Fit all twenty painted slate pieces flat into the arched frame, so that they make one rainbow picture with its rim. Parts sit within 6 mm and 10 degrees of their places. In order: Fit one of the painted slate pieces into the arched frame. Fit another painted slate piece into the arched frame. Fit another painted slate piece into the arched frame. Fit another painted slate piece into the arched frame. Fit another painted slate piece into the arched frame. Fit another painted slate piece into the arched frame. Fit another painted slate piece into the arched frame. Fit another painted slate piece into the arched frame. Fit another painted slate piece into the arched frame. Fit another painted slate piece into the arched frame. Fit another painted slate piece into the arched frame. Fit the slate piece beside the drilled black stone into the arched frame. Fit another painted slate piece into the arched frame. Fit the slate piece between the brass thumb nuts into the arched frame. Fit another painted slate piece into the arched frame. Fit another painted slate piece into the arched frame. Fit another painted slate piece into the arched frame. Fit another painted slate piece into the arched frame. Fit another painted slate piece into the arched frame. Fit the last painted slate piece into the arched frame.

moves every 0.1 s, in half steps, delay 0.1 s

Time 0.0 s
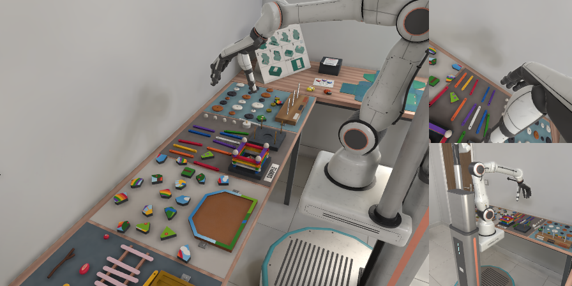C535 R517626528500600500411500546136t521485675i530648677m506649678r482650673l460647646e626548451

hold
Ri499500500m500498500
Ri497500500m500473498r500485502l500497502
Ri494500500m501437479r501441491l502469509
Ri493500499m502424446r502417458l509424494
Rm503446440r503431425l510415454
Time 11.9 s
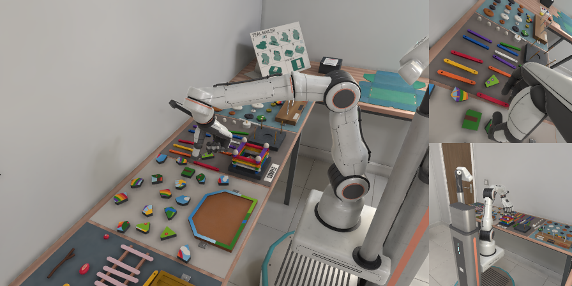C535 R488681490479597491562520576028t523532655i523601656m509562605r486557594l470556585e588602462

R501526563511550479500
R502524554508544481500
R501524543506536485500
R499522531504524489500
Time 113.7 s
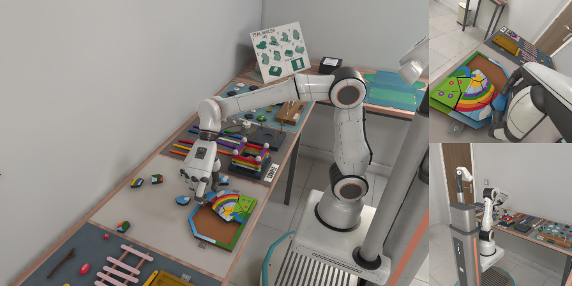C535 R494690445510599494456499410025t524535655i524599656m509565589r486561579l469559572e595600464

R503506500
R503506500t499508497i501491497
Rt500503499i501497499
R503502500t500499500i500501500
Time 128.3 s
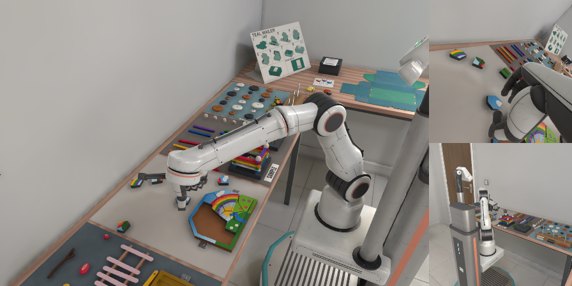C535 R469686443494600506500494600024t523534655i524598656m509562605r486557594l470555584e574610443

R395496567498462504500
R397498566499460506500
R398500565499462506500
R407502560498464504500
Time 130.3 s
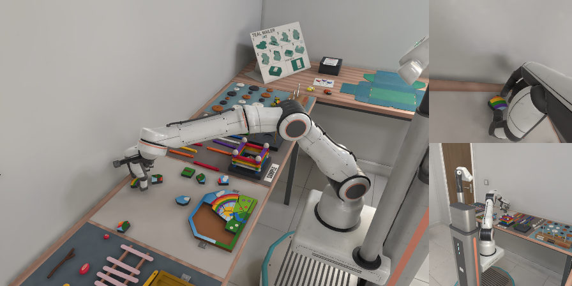C535 R427694469492600500449496586018t524539655i524595656m509562605r486557594l470555584e556621454

Ri500495500
Rt500500499i500498499m500500499
Rt500503499i500498499m500500497r500500497l500501498
Rt501506499i501497499m500500496r500500496l500501497
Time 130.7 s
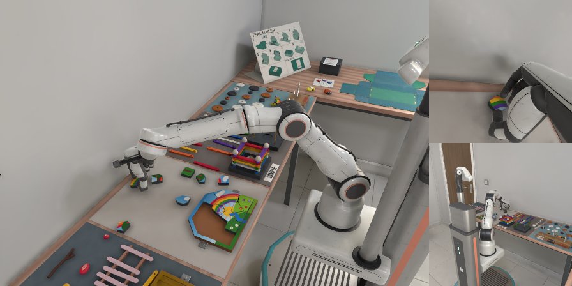C535 R427694469492600500449496586018t524537655i524591656m509562605r486557594l470555584e556621454

Ri501495499m500500496r500500496l501500496
Rt501506498i501494498m500500496r500500496l501501496
R503498500t501507498m500500496r500501496
Ri501493497m500500496l500501497
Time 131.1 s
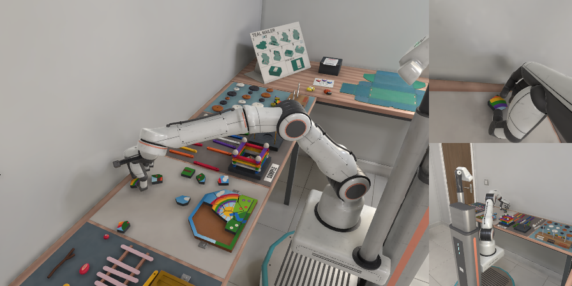C535 R427694469492600500449496586017t524538655i525591657m509562599r486557588l470556579e556621454

R504498499t500508497i501492497m500501496r500501497
Rt500509497m500501497r500501497l500501498
hold
Rt500510497i501490496m500501497r499501497l500501498
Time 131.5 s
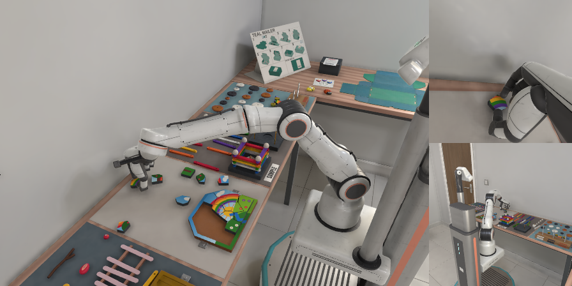C535 R427694469492600500449496586017t524538655i524591657m509563595r486558585l469558577e556621454

hold
R503492500t500511496i502489495m500500497r499501497l500501498
R503484500
R508476497498498501500t501512496m500500498r500502498l500501498
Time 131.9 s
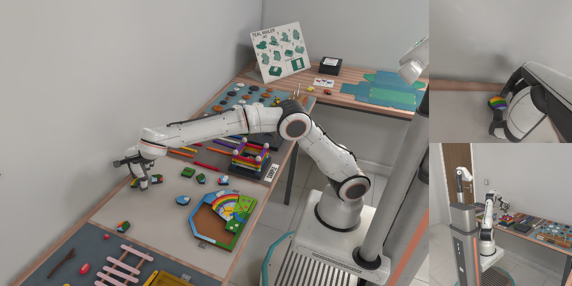C535 R427693469492600500449496586018t524538655i524591657m509563591r485559582l469559574e556621454

R517470492498494501500
R535468480500486500500
R557468463499478498500
R577474449499470498500
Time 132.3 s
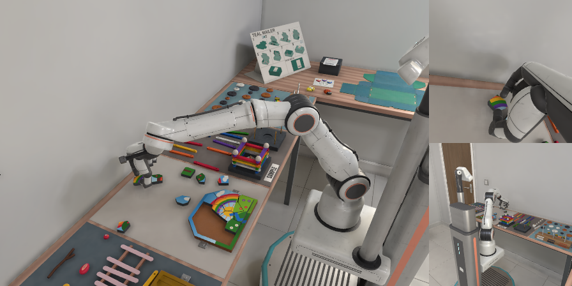C535 R432688465492600499442496582018t524538655i524591657m509563590r486561580l469560573e561616454

R592484443499464498500
R601494438498462497500
R600498436498462497500
R602498435499462496500
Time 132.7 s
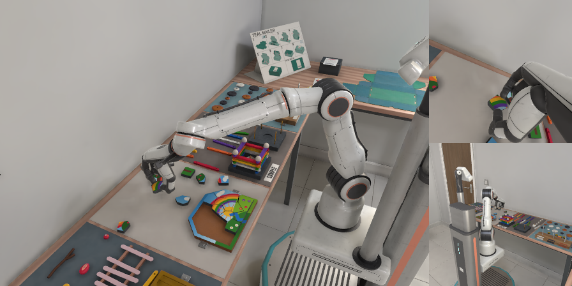C535 R452685452494600497423497563018t524538655i524591657m509563590r486561580l469560573e582604455

R603496434499460496500
R600496434496460495500
R602498435496460495500
R599498435498462494500
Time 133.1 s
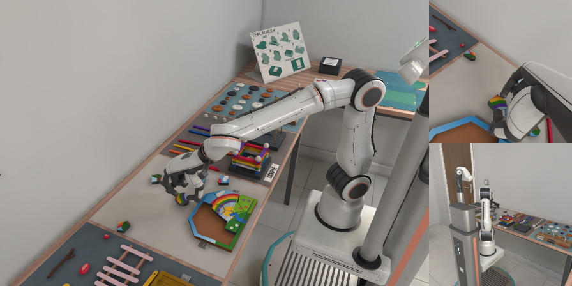C535 R474685437496600495407498538018t524538655i524591657m509563590r486561580l469560573e604599458

R597498436498462494500
R587498442498466494500
R574498452498470494500
R557502463499478496500
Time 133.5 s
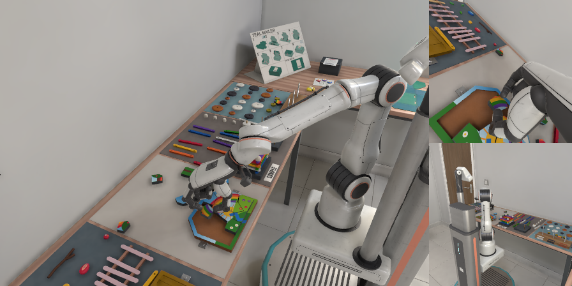C535 R494685424500600496401500512018t524538655i524591657m509563590r486561580l469560573e621598462

R539508475498484497500
R520510487
R508504497498496497500
hold
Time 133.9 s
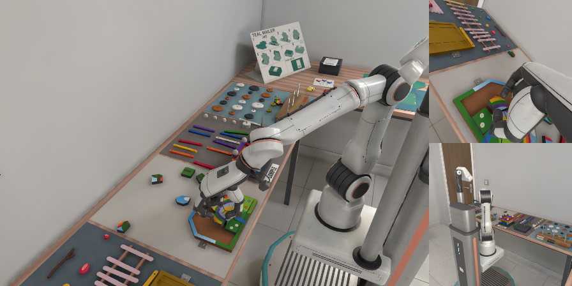C535 R501687419501600495400501502018t524538655i524591657m509563590r486561580l469560573e626598465

hold
hold
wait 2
R498498501
hold
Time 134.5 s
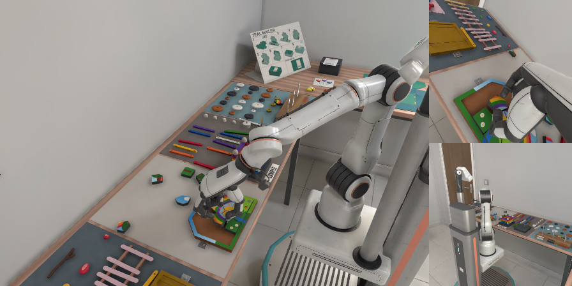C535 R501687419502600495400502502018t524538655i524591657m509563590r486561580l469560573e626598465

R500500503t499512495m500501499r500501499
hold
hold
R501506502499502498500
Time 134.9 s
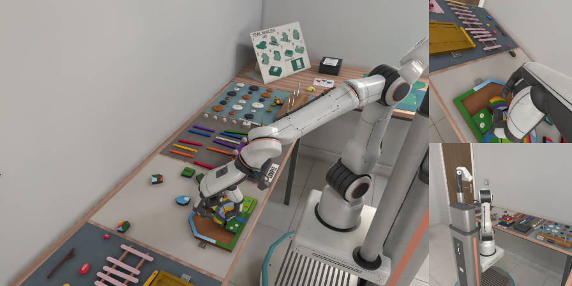C535 R501687419502600495400502502018t524538655i524592657m509564589r486561580l469560573e626598465

R501514502498502497500
R501516502
R501512502
R503508500
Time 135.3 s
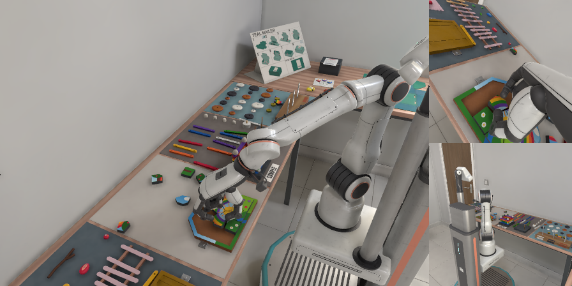C535 R501690419504600494400504502018t523538655i524592657m509564589r486562580l469560573e625598464

R504504499t501509497i502491497
R504502499t500503499i500497499
Rt500499500i500501500
Rt500498500
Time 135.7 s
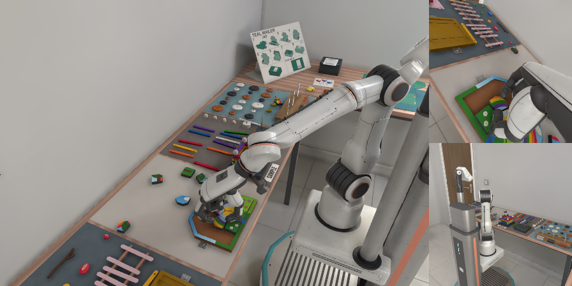C535 R502692419504600494400504502018t524538655i525592657m509564589r486562580l469560573e624598464

Rt500497500i500502500
Rt499496500i499503500
R501500502t499496500i499503500
hold
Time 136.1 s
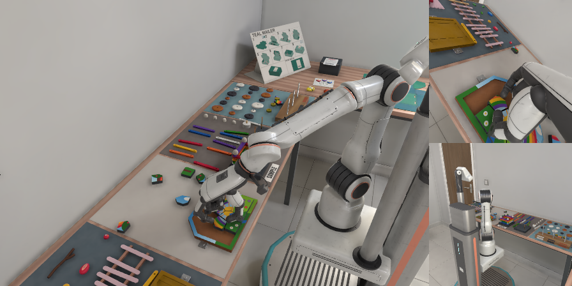C535 R502692419504600494400504502022t523536655i524594657m509564589r486562580l469560573e625598464

Rt500499500
hold
R501492502
R502482503t500499501i500501500
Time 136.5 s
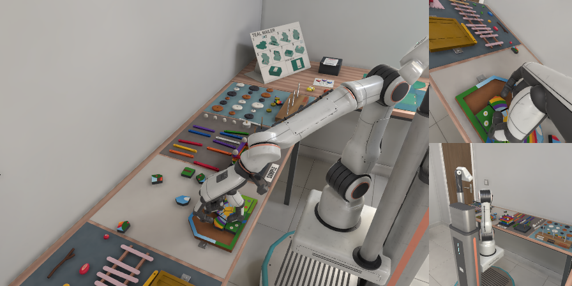C535 R502692419504600494400504502025t523534655i524596657m509564589r486562580l469560573e624598464

R499474511500502500500t501501500i500502499m500499505r500498503l501498503
R493472526500504500500t501502500m500498510r500498504l500498504
R486474550498506501500m500497511r500497509l501497508
R480476572498510501500m500499509r500499506l500499505
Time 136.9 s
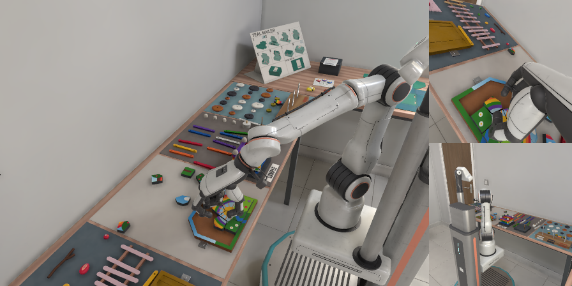C535 R501687421503600494400504504024t523534655i524597656m509563594r486560582l469558575e626598465

R479466590500514500500m500500506r500500505l500501504
R483454605501514502500r500500503l501500502
R491450611501514502500m500500502r500500503l501500502
R498454616501516502500r500500503
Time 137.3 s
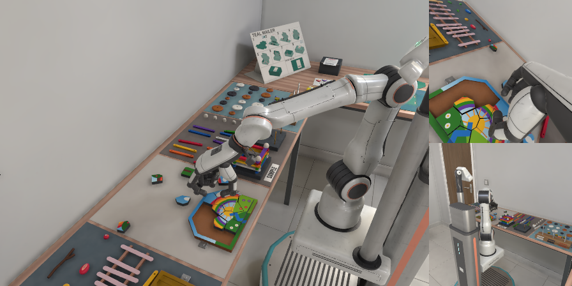C535 R497680440502600492401503513023t524535655i524598656m509562604r486559590l469557581e629599463

R505458619503518500500r500499502l500499502
R509462621503518500500r500499502
R514468621504516502500l501499501
R519474620504518502500l501500501
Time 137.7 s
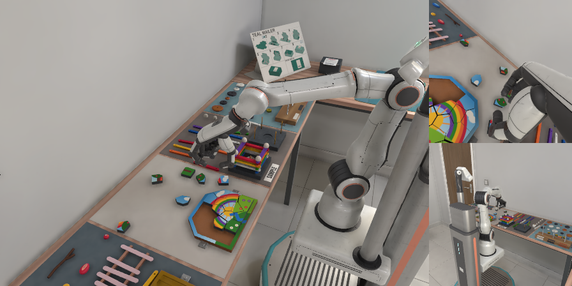C535 R497671465500600492403503525023t524535655i524598656m509562605r486558593l469556584e633599459

R524474621503520500500l501500501
R527478621503520500500
R531482620503520500500
R535486622503522500500
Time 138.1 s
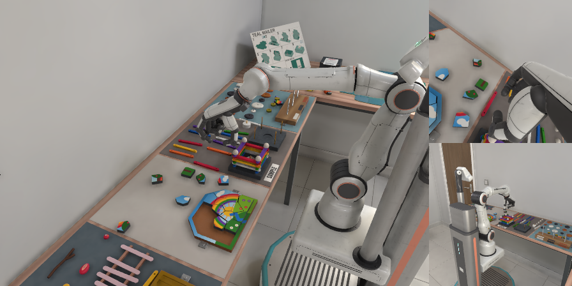C535 R502665491498600492408501538023t524535655i524598656m509562605r486558594l470556585e633600454

R539488620504522499500
R539492617504522499500
R543494619504524499500
R546498617503526500500
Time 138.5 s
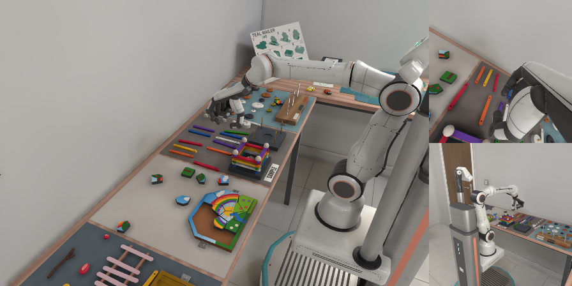C535 R510663517496600493415501553023t524535655i524598656m509562605r486558594l470556585e629599452

R548502615503528500500
R549504614504528499500
R555506615503530498500
R558508612503532498500
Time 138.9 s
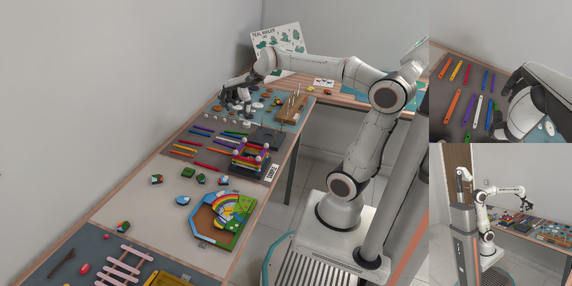C535 R520663542494600494427500568023t524535655i524598656m509562605r486558594l470556585e623598453

R560512611504534499500
R561514610504534499500
R564518607504536499500
R563520603504538499500
